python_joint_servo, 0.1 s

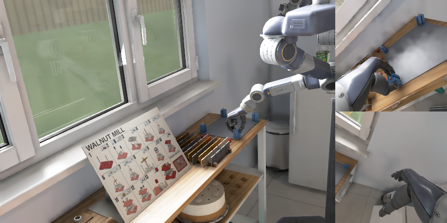R joints 74 85 -49 100 77 -96 19, 460 -374 422, 0 0 -100, 100 0 0, 96, tips 15 -12 123, 21 106 124, 4 106 125, -13 107 122, -28 104 102. L joints 74 -58 -53 111 -34 -35 -16, 377 99 48, 2 -1 -100, -97 -24 -2, 21, tips 15 -29 124, 24 -65 125, 6 -65 125, -10 -43 56, -22 -42 51. Torso joints 616. Base. Camera -590 1290 706, 74 -59 -33, -65 -75 -10
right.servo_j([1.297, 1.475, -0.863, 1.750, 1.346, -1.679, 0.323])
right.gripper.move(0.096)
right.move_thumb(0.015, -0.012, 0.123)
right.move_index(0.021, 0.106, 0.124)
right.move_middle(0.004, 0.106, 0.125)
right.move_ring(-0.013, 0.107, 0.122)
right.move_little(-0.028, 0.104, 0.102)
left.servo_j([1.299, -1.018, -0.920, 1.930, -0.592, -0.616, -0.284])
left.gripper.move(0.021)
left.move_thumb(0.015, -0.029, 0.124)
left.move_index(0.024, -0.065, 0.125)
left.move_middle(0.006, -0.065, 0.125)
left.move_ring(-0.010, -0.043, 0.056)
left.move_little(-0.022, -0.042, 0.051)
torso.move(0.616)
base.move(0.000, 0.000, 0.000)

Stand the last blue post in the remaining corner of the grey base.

left.servo_j([1.298, -1.006, -0.913, 1.916, -0.582, -0.609, -0.281])
left.gripper.move(0.006)
left.move_thumb(0.016, -0.040, 0.121)
left.move_index(0.023, -0.059, 0.123)
left.move_middle(0.006, -0.060, 0.123)
left.move_little(-0.021, -0.041, 0.052)
